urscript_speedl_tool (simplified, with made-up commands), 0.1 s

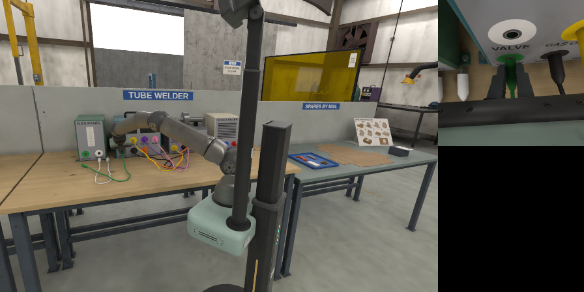R -576 477 1391, -18 77 61, 92 -9 37, 14. Base. Camera 530, 1 28 96, 100 -5 0

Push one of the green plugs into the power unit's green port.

speedl(in_tool([0.010, 0.000, 0.010, 0.08, 0.12, -0.04]), a=5)
rq_move(255)
set_base([0.000, 0.000, 0.00])
